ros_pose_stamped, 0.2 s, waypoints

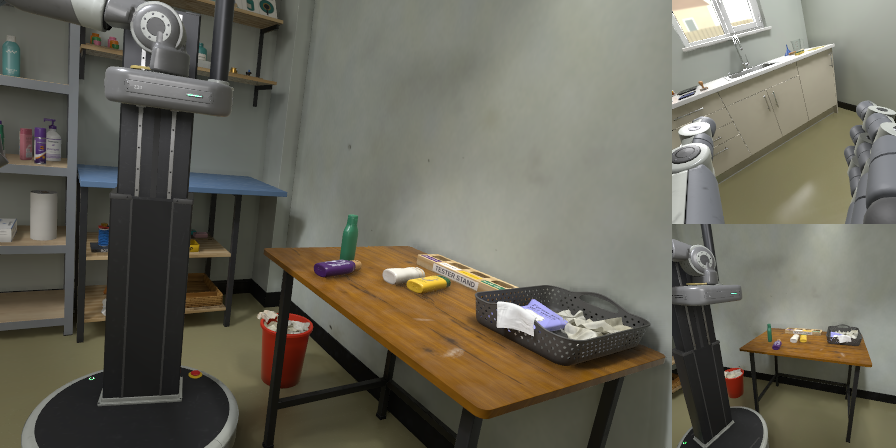R 292 -458 979, 96 -27 -8, -28 -91 -32, 152, tips 0 -92 176, 30 90 178, 0 90 178, -30 90 178. Base. Camera 1343 83 1162, -93 32 -19, 30 94 13
pose: {position: {x: 0.2922, y: -0.4576, z: 0.9792}, orientation: {x: -0.703, y: 0.216, z: -0.677, w: 0.017}}
gripper: {position: 0.1523}
thumb: {thumb_x: 0.0000, thumb_y: -0.0923, thumb_z: 0.1761}
index: {index_x: 0.0303, index_y: 0.0902, index_z: 0.1782}
middle: {middle_x: 0.0000, middle_y: 0.0902, middle_z: 0.1782}
ring: {ring_x: -0.0303, ring_y: 0.0902, ring_z: 0.1782}
base: {forward: 0.0000, left: 0.0000, turn_left: 0.000}

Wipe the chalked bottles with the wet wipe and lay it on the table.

pose: {position: {x: 0.2926, y: -0.4569, z: 0.9791}, orientation: {x: -0.703, y: 0.216, z: -0.677, w: 0.017}}
base: {forward: 0.0000, left: 0.0000, turn_left: -0.004}
